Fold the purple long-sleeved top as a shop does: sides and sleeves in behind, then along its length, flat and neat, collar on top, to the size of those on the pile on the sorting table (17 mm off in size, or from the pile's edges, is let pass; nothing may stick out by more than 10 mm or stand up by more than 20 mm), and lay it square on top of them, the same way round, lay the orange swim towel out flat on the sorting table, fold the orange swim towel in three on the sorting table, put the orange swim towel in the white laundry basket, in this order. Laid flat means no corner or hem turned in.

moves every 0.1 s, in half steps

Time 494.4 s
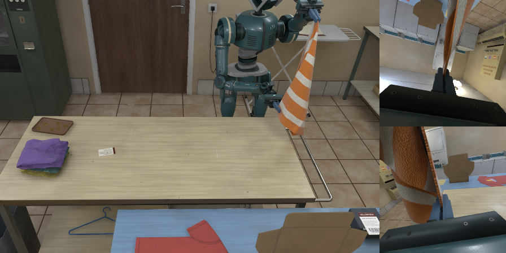C536 R629752624521507402403491479003e559764722 L647628621517530406598500518003e673651726

hold
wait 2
R488496499500498504500 L503498501497502499500
R477490497500494511500 L505498502497506499500
R464482494500492520500 L511500500499512498500
R458478495500490524500 L513502501499514498500
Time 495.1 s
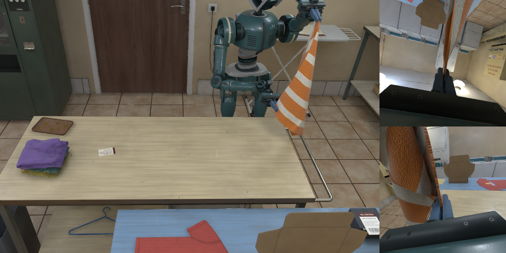C536 R623750623524509403405482475003e553762720 L648628621512529405599499512003e677651726

R455474494501488526500 L518504501497514499500
R455472494501486526500 L519504503497516499500
R457472493502488528500 L520504504497516499500
R456470491502488528500 L521504504497516499500
R458468490501488526500 L524506505497516499500
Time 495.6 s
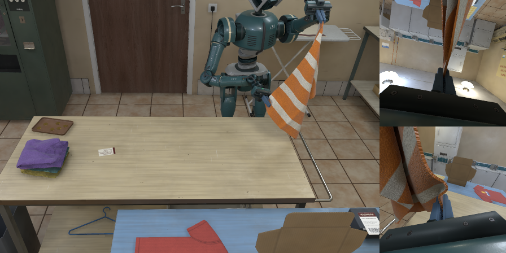C536 R613743622530517406414462466003e535753713 L653629622500527404600498500003e689654727

R461468491501488526500e439442473 L526506504497516499500
R464466492501488526500 L527506506497516499500
R463464490502488528500 L528508505497518499500
R465462491502488528500 L529510507497520499500
R465460491501488526500 L533514505497520499500
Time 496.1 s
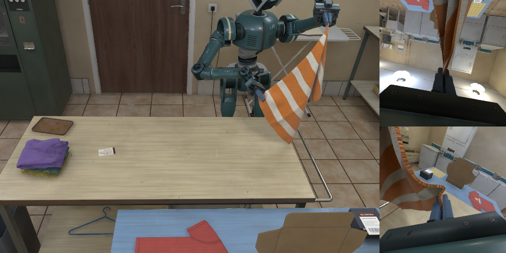C536 R602733619535526410431442456003e521738707 L661632624484524404598497483003e701659729

R465456490501488526500 L536516506497520497500
R464454488501488526500 L538522507497522497500
R464450488501488526500 L542528510497522499500
R464450488502488528500 L546532510497522499500
R466448489502488528500 L548534509495522498500
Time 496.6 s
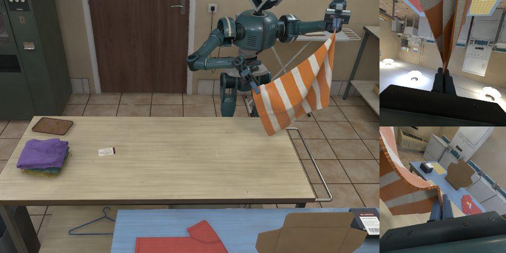C536 R592720616537536415452429449003e513722704 L672639626466522408593494464003e714669731

R468448488501488526500 L548538509495522498500
R475446487501488526500 L546540510497522499500
R479446488500488529500 L547542512497522499500
R487448491500488529500 L548542514497522497500
R491448491501488526500 L546546514497522497500
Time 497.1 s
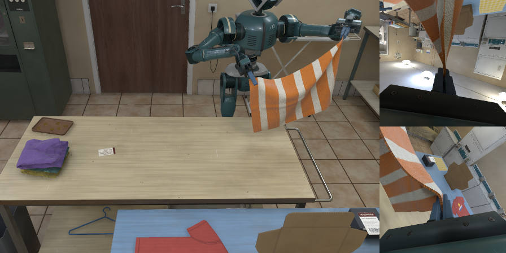C536 R586707613536546419476420444003e511710701 L684650629449520416584491447003e723681734

R498448490501488526500 L544550515497520497500
R498448490501488526500 L545554517497520497500
R500448491501488526500 L545556521497520499500
R500448491501490526500 L544560524497520499500
R500450491500490524500 L541562523497518497500
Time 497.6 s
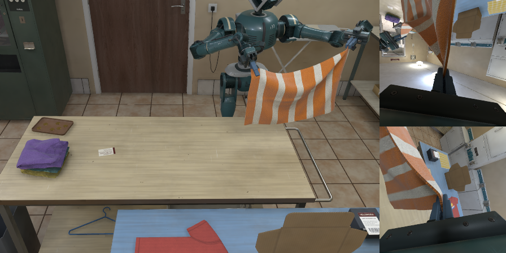C536 R586693610533555423501418442003e517700696 L696664634436518426574489434003e728693738

R499452492500490524500 L538564525497518497500
R499456492500490524500 L536564526499516498500
R499458494501490522500 L536562526499516498500
R500464496501492517500 L530552522499514498500
R500474496499494512500 L520538515499510498500
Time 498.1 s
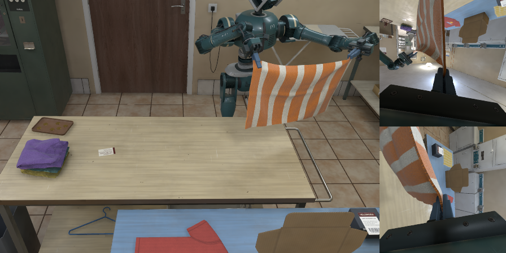C536 R586682609529561426520421442003e525690693 L704679640427518434564486424003e731702742

R501486497499498507500 L508520507
L502508504500502500500
L500500500
hold
hold
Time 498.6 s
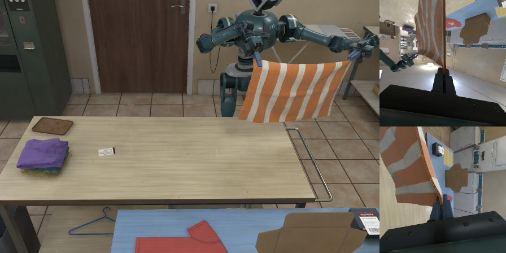C536 R586681608528561426522421443003e526689692 L705681641426518435563486424003e731704742

hold
hold
hold
hold
hold
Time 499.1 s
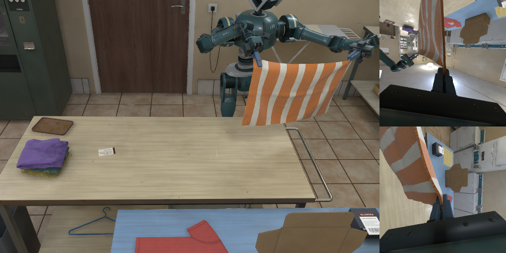C536 R586681608528561426522421443003e526689692 L705681641426518435563486424003e731704742

hold
hold
hold
hold
hold
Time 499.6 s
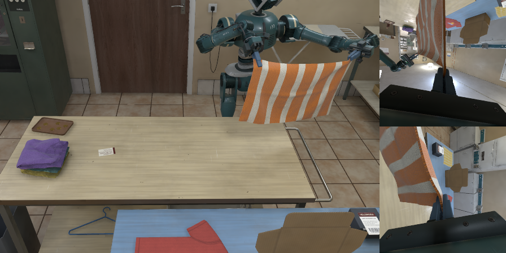C536 R586681608528561426522421443003e526689692 L705681641426518435563486424003e731704742

hold
hold
hold
hold
hold
